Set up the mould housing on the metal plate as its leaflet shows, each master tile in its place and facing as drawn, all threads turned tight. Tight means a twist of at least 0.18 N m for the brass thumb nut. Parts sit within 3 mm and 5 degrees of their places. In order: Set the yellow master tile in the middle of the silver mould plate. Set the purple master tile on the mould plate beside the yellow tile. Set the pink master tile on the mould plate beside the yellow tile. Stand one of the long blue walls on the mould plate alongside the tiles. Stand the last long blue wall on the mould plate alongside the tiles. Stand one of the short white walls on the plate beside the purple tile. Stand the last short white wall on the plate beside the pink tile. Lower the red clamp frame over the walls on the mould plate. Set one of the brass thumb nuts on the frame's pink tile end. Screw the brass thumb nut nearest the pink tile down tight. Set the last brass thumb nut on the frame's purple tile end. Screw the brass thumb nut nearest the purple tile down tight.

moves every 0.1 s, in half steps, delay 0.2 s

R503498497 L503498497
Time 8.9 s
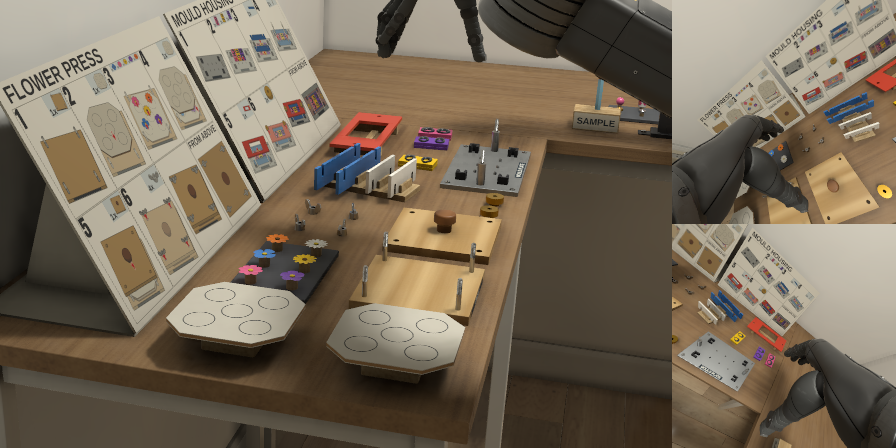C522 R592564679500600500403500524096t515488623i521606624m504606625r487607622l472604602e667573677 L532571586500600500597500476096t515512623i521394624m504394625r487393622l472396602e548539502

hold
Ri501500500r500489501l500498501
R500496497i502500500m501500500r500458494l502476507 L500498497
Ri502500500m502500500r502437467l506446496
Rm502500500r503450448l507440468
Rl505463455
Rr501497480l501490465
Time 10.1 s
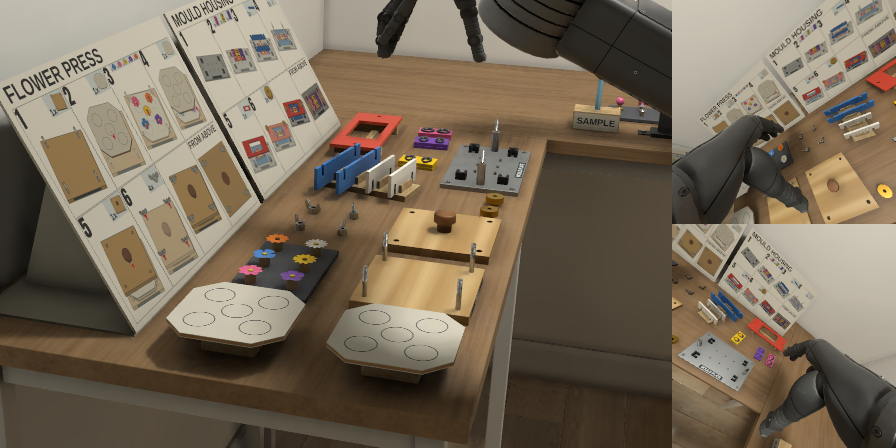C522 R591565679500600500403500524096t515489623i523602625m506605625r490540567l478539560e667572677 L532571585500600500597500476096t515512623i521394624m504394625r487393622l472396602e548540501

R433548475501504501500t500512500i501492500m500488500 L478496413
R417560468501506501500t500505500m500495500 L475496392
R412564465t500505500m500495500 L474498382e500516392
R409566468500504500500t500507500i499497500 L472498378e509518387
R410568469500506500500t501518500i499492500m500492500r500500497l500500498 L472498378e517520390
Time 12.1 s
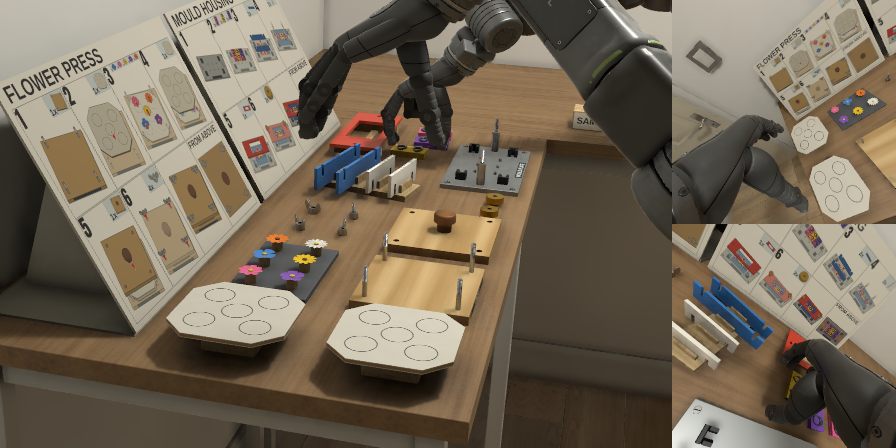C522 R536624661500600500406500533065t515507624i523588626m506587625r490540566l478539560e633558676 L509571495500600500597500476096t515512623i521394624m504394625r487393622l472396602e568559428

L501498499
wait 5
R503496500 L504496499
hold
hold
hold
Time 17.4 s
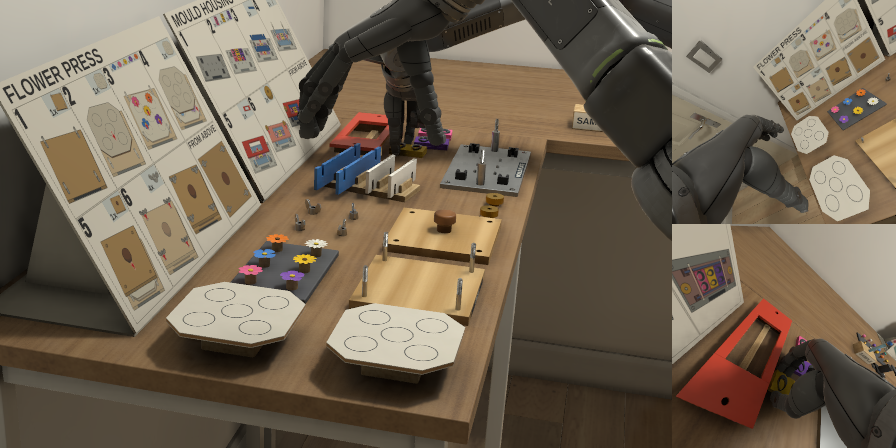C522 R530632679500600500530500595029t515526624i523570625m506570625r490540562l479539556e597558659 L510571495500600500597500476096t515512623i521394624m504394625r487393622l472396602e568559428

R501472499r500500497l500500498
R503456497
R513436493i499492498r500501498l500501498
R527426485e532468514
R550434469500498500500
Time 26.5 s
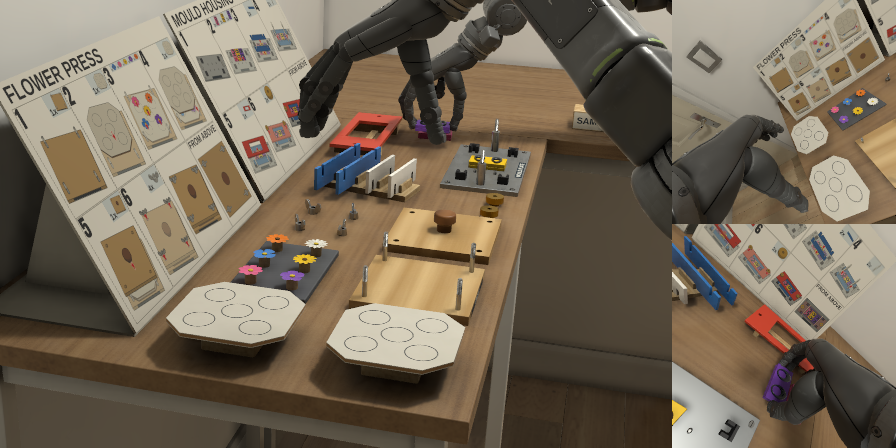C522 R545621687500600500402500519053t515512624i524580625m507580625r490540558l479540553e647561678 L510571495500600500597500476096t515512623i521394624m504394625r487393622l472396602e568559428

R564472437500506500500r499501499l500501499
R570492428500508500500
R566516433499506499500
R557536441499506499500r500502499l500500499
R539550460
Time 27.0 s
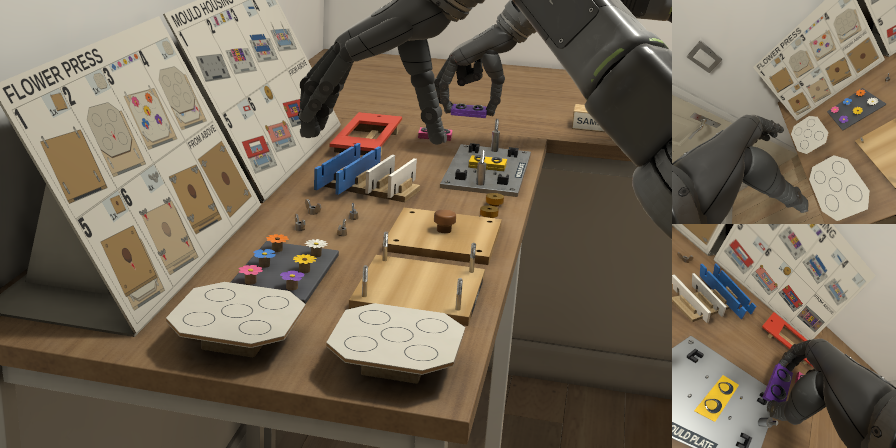C522 R561615671499600501403499524053t515512624i524580625m507580625r490542557l478542551e662573678 L510571495500600500597500476096t515512623i521394624m504394625r487393622l472396602e568559428

R523550475
R512538489
R504522496
R501510499
hold
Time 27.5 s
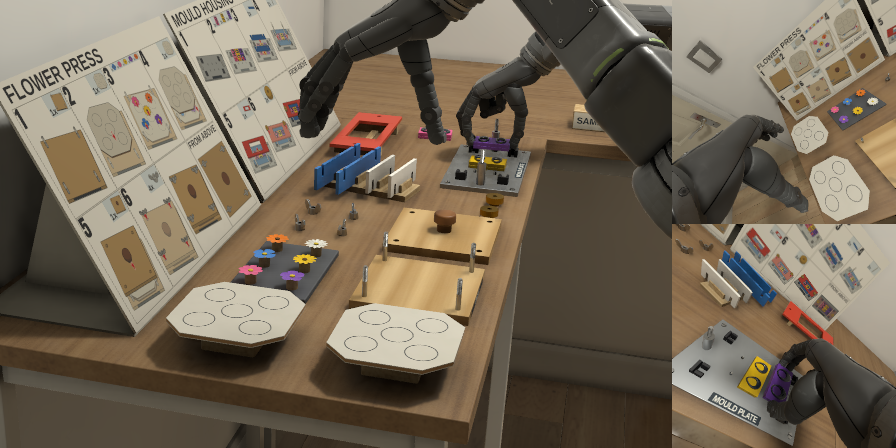C522 R567626665500600500403500526053t515512624i524580625m507580625r490543556l478542551e667581677 L510571495500600500597500476096t515512623i521394624m504394625r487393622l472396602e568559428

hold
R501498499
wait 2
R501500499499502501500
R501502499499504501500
R501506499
R501510499
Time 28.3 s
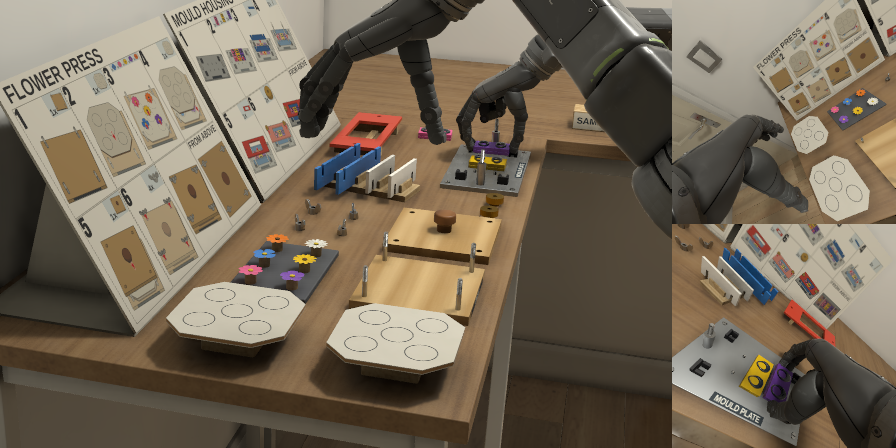C522 R567627665500600499404500527053t515512624i524580625m507580625r490543556l478542551e667581676 L510571495500600500597500476096t515512623i521394624m504394625r487393622l472396602e568559428

R500510497
R502510496
R502508496
R501506499
hold
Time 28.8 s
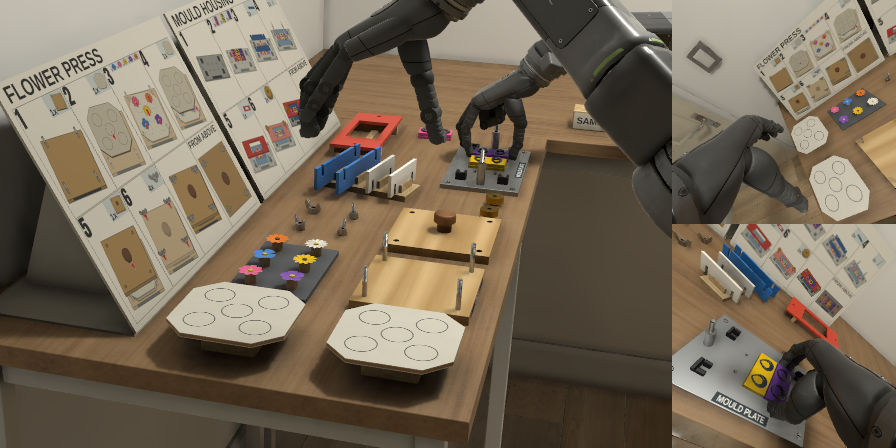C522 R566630665499600500404500527053t515512624i524580625m507580625r490543556l478542551e667581676 L510571495500600500597500476096t515512623i521394624m504394625r487393622l472396602e568559428

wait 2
Rt501509499i500495499m500495499
Rt500499500i500499500m500499500
Ri500501500m500501500
Rt500499500i500502500m500502500
Rt500498500i500502500m500502500
Rt500497500i500502500m500503500
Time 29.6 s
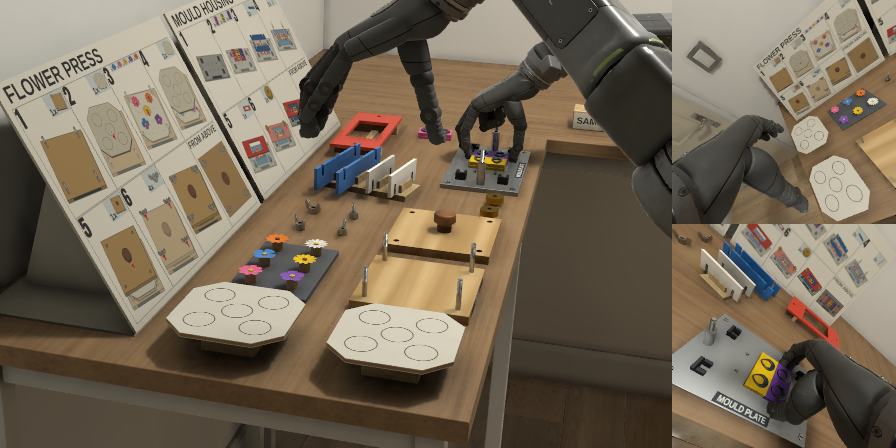C522 R567630665500600500404500527056t515511624i524582625m507582625r490543556l478542551e667581676 L510571495500600500597500476096t515512623i521394624m504394625r487393622l472396602e568559428

Rt500496500i500504500m500505500r500498504l500499503
Rm500505500r500499503
Rm499505500r500498507l501498506
Rr500500504l501499503
Rr500500504
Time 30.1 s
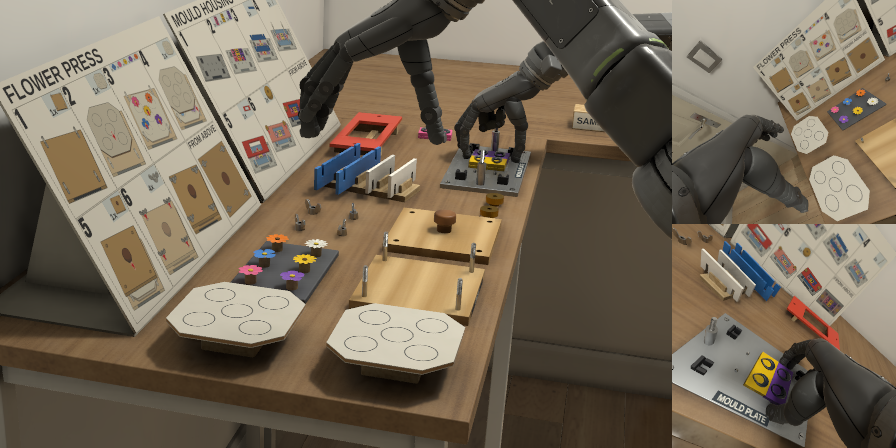C522 R567630665500600500404500527065t515507624i524586625m507587625r490542559l478541553e667581676 L510571495500600500597500476096t515512623i521394624m504394625r487393622l472396602e568559428

Rr500500502l500500502
R501488499m501500500r500500502
R501470499m500499500
R497448506m500498500r500499501l500500502
R492432515m500498500r500499501
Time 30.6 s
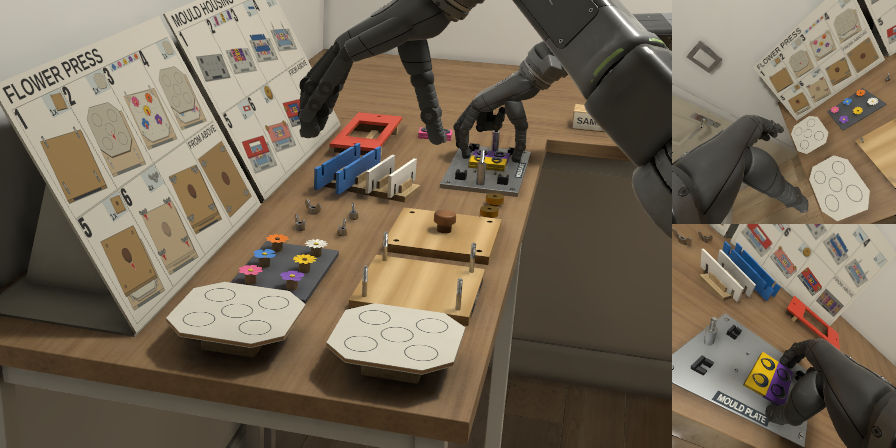C522 R567629665500600499404500527066t515506624i524587625m506589625r490541564l478539558e667581676 L510571495500600500597500476096t515512623i521394624m504394625r487393622l472396602e568559428

R481430538500498500500m500499500r500499501l501500501
R467444564500494500500
R455466586500492500500
R450484599500492500500
R449500603501494501500e449444504
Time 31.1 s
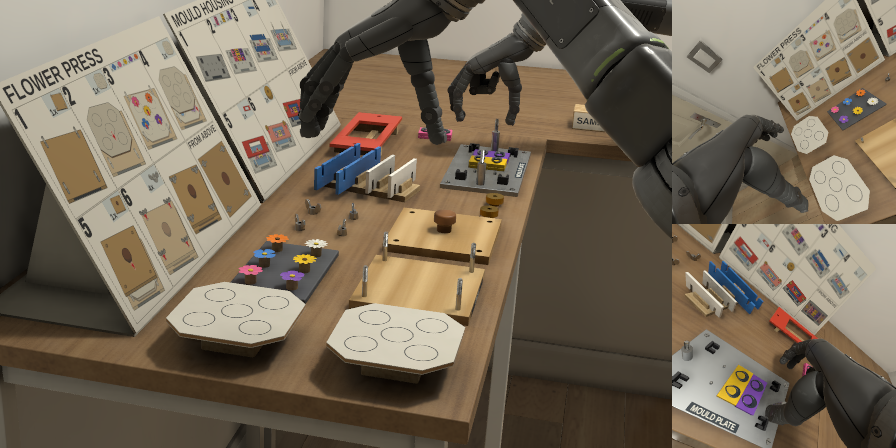C522 R561614675500600499403500525066t515506624i524587625m506587625r490540566l479539559e662572678 L510571495500600500597500476096t515512623i521394624m504394625r487393622l472396602e568559428

R450514602503494500500e438454501
R458530584503494500500
R470542559501496501500
R485544534501498501500
R495532515
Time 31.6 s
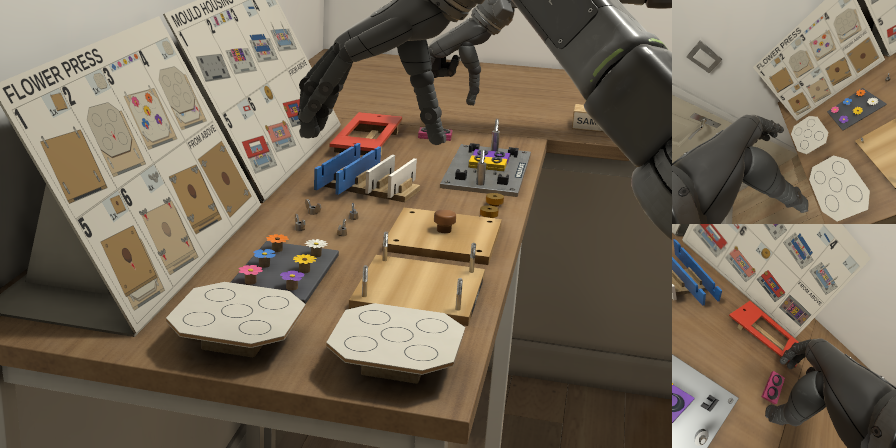C522 R549618700500600500402500519066t515506624i524587625m506587625r490540566l479539559e647561678 L510571495500600500597500476096t515512623i521394624m504394625r487393622l472396602e568559428

R500516503
R501506499
R503502497
R501500499
hold
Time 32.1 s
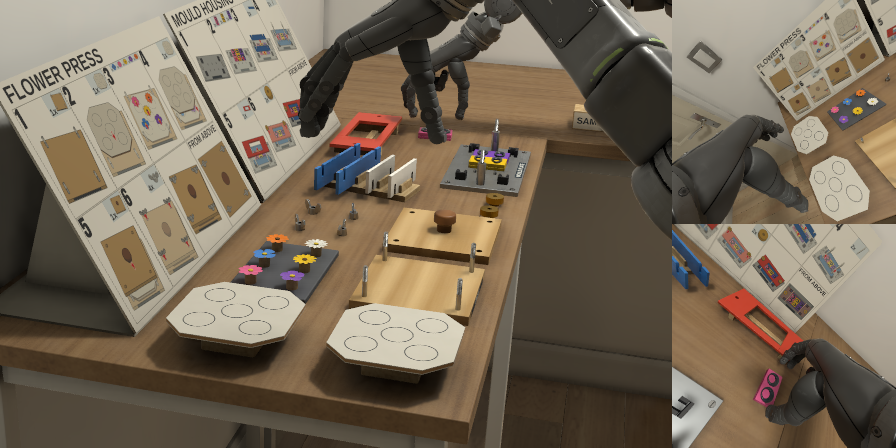C522 R547624703500600500402500518066t515506624i524587625m506587625r490540566l479539559e645562678 L510571495500600500597500476096t515512623i521394624m504394625r487393622l472396602e568559428

R501498499
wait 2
R503506497
R504516496
R503526497
R503528497
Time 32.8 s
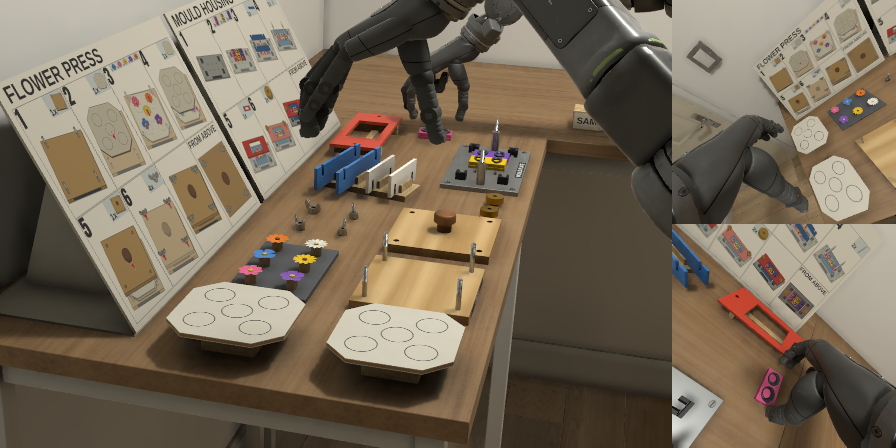C522 R547626703500600500402500518066t515506624i524587625m506587625r490540566l479539559e645562678 L510571495500600500597500476096t515512623i521394624m504394625r487393622l472396602e568559428

R501522499
R501514499t500503500i500497500m500497500
R501508499t500505500i500495500m500495500
R501504499t500505500i500495500m500495500
Rt500505500i500495500m500495500
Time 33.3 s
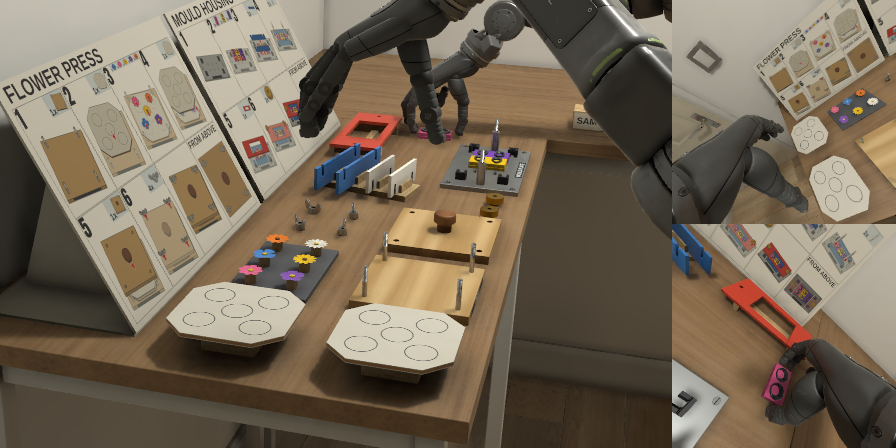C522 R548632703500600500402500518063t515508624i524585625m506586625r490540566l479539559e644563678 L510571495500600500597500476096t515512623i521394624m504394625r487393622l472396602e568559428

Rt500504500i500495500m500495500
Rt500499500i499500500m500499500
Rt501506500i499498500m500498500
Rt501514499i499495500m500495499r500500497l500500497
Rt501519498i500492499m500493498
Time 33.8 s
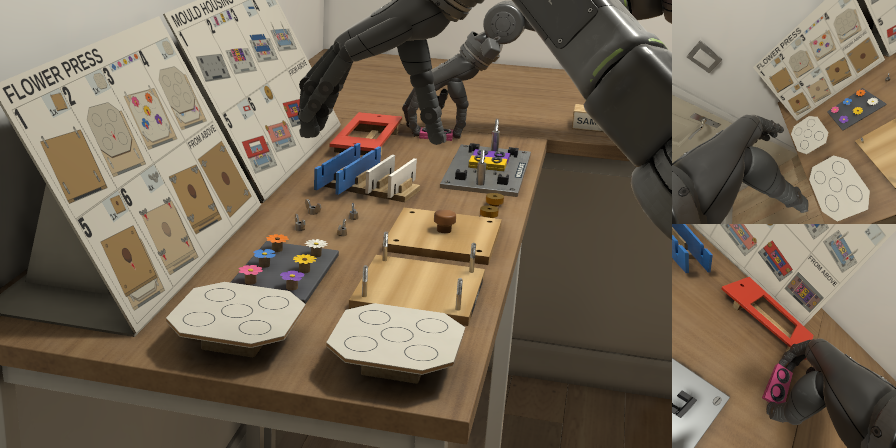C522 R548632703500600500402500518056t515510624i523581625m506581625r490540566l479539559e644563678 L510571495500600500597500476096t515512623i521394624m504394625r487393622l472396602e568559428

Ri500491499m500492498r500500497
R501494499t501518498i500490499m500491499r500500497l501501498
R501488499m500491499l501501498
R501472499r500500497l501501498
R502456496r500500497l500500498
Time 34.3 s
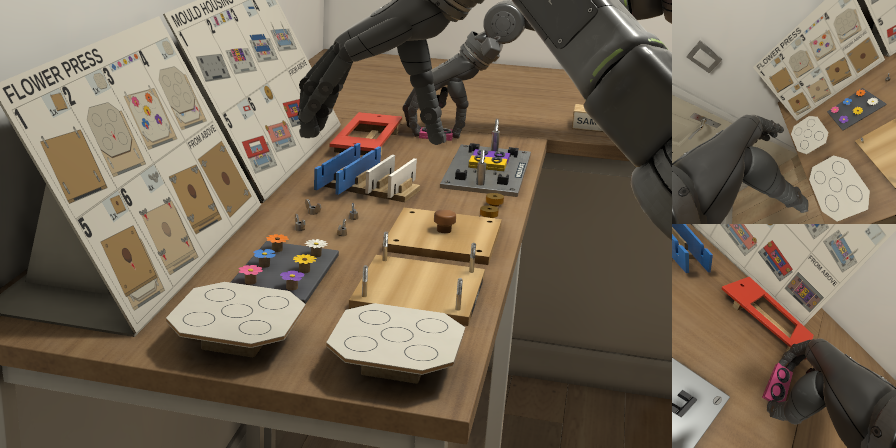C522 R548632703500600500402500518053t515512624i524580625m506580625r490540561l479540555e644563678 L510571495500600500597500476096t515512623i521394624m504394625r487393622l472396602e568559428

R503436486
R506424475r500501498l500500498
R511432451500502500500
R516448427500504500500
R521470409500506500500r499501499l500501499
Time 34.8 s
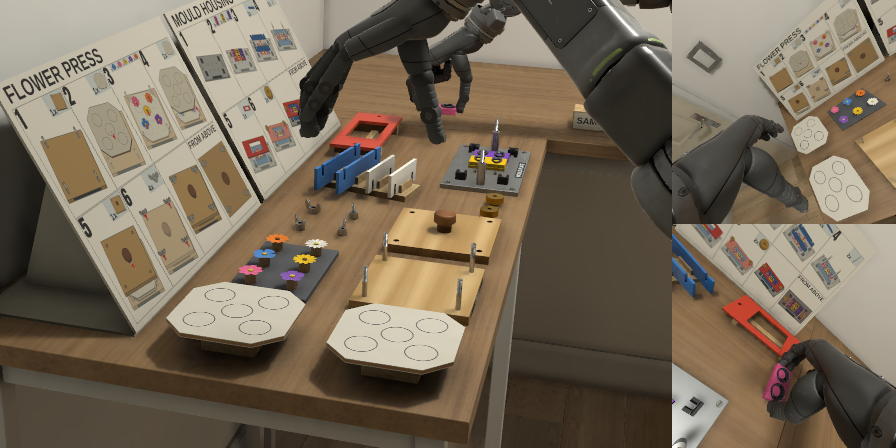C522 R549617697500600500402500519053t515512624i524580625m506580625r490541558l479541552e649561678 L510571495500600500597500476096t515512623i521394624m504394625r487393622l472396602e568559428

R523486402500506500500
R521496411499504499500
R518496423499504499500r500501499
R513498444
R508498465 L501498499
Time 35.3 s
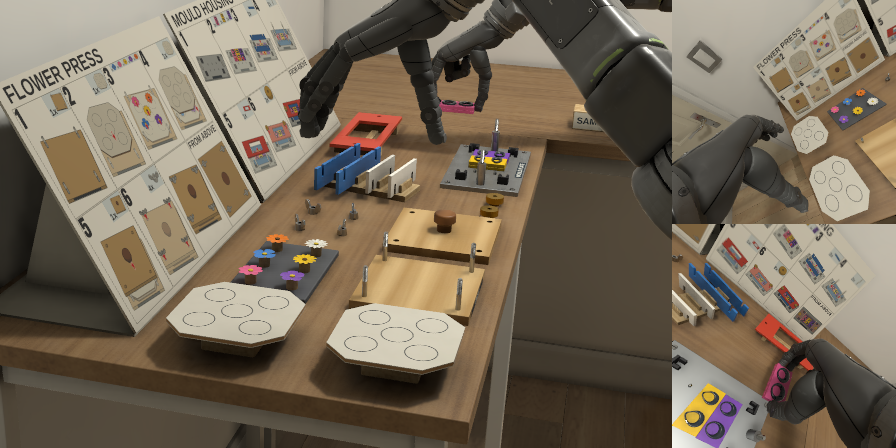C522 R554613675500600500403500523053t515512624i524580625m506580625r490542557l478542552e656564678 L510571495500600500597500476096t515512623i521394624m504394625r487393622l472396602e568559428

R505498482
hold
hold
hold
B498504499
B493515498
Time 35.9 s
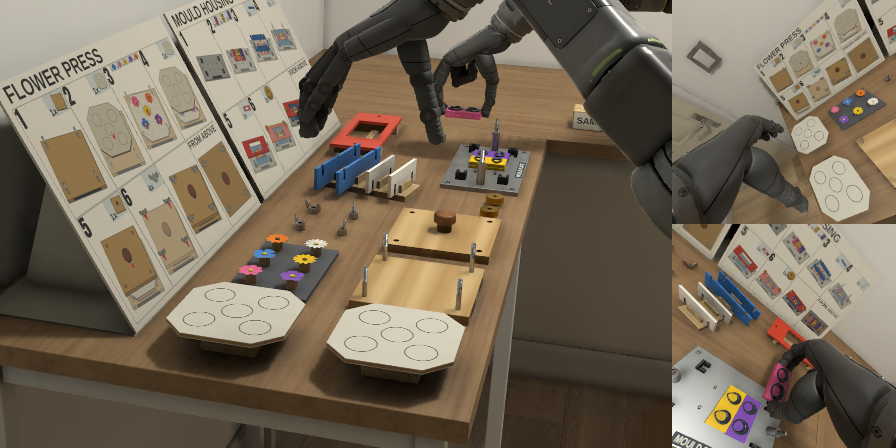C522 R555613670500600500403500524053t515512624i524580625m506580625r490542556l478542551e656564678 L510571495500600500597500476096t515512623i521394624m504394625r487393622l472396602e568559428

B487529496
R503490489501500501500 B482541494
B481544494
B483540494
B488527496
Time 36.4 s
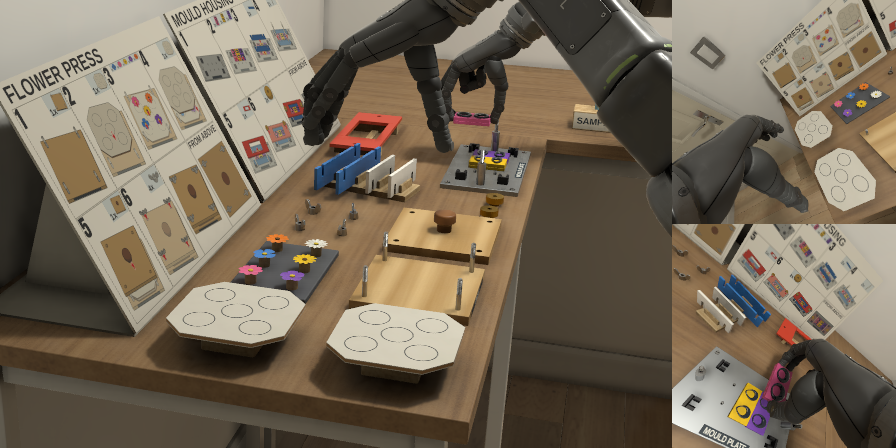C522 R559613657500600500403500525053t515512624i524580625m506580625r490542556l478542551e661564661 L512571482500600500597500475096t515512623i521394624m504394625r487393622l472396602e570559412

hold
hold
hold
hold
R501492490
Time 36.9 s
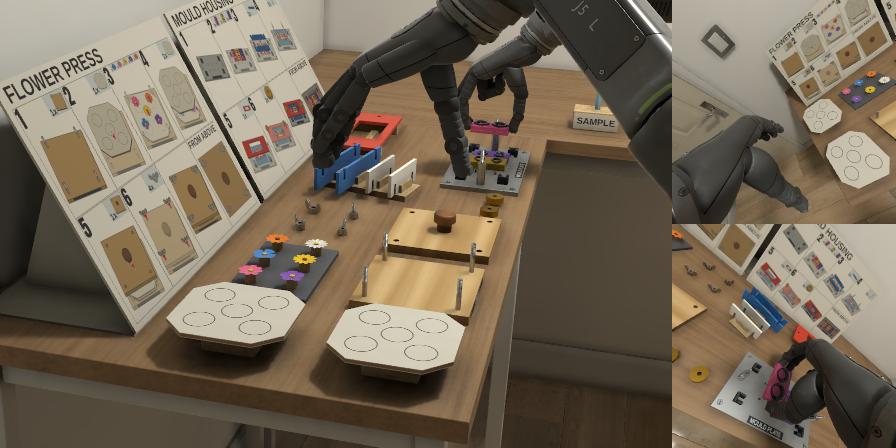C522 R562613648500600500403500526053t515512624i524580625m506580625r490542556l478542551e664565654 L513571474500600500597500474096t515512623i521394624m504394625r487393622l472396602e569559406

hold
hold
hold
hold
hold
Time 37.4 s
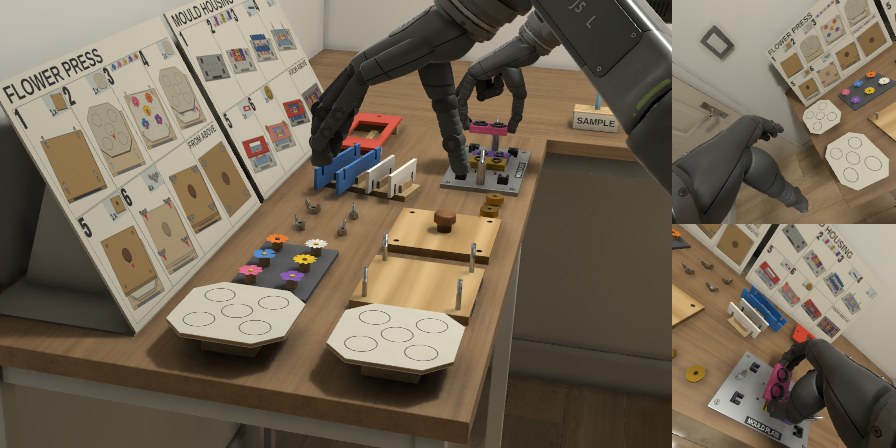C522 R562613648500600500403500526053t515512624i524580625m506580625r490542556l478542551e663565654 L513571473500600500597500474096t515512623i521394624m504394625r487393622l472396602e570559406

hold
R501514499
R501534499
R501550499
R500554500
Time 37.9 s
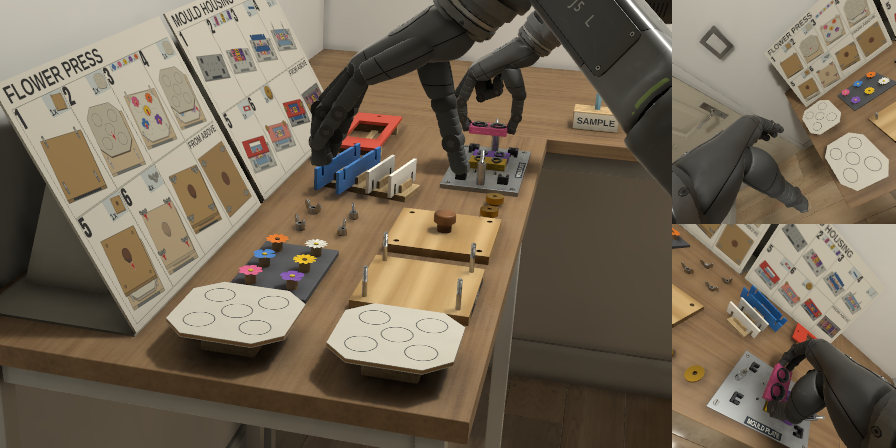C522 R562616648500600500403500526053t515512624i524580625m506580625r490542556l478542551e663565654 L513571474500600500597500474096t515512623i521394624m504394625r487393622l472396602e570559406

R501542499
R501522499
R501508499
R501502499
R501500499
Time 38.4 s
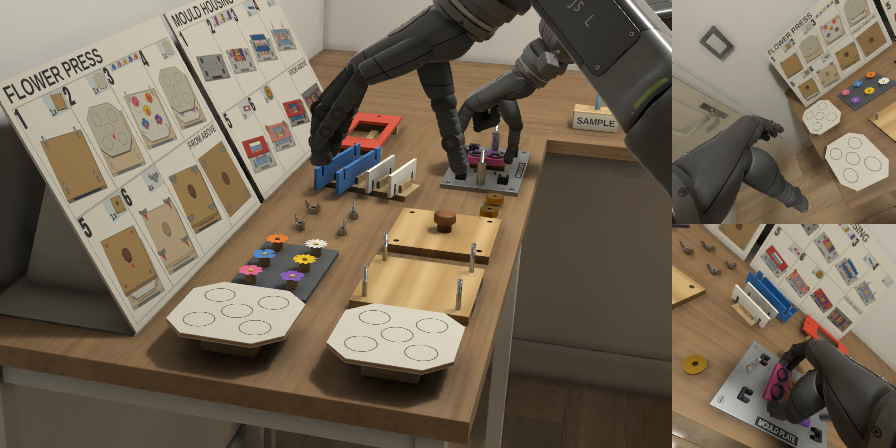C522 R562626648500600500403500526053t515512624i524580625m506580625r490542556l478542551e662566654 L513571474500600500597500474096t515512623i521394624m504394625r487393622l472396602e570559406

hold
hold
hold
R503498497501502501500
R503502497501504501500
R504506499
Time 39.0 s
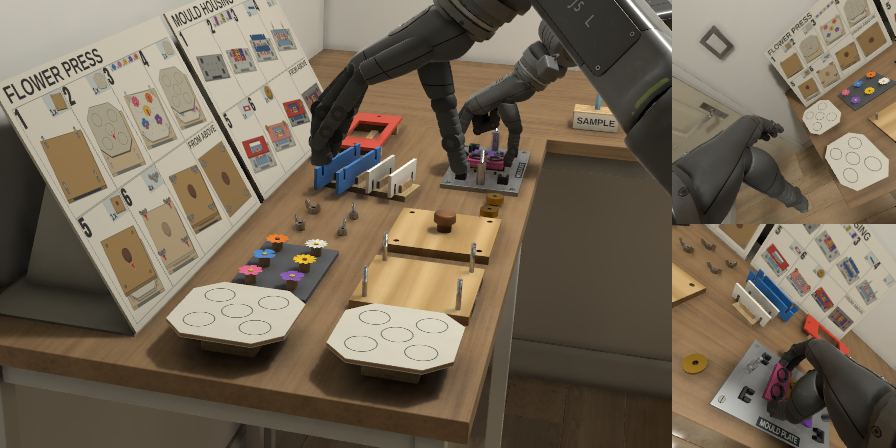C522 R562627648500600500404500526053t515512624i524580625m506580625r490542556l478542551e662566654 L513571474500600500597500474096t515512623i521394624m504394625r487393622l472396602e570559406

R503508500
R503510500
R501508501
R500506500
R501504499
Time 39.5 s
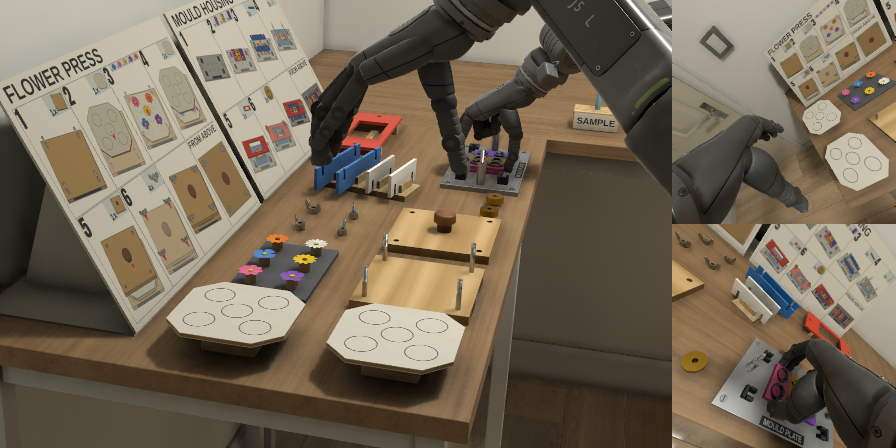C522 R562630648499600500404499528053t515512624i524580625m506580625r490542556l478542551e662566654 L513571474500600500597500474096t515512623i521394624m504394625r487393622l472396602e570559406

R501502499
hold
R503500500
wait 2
Rt501509499i500495500m500496499
Rt499500500i500499500m500499500
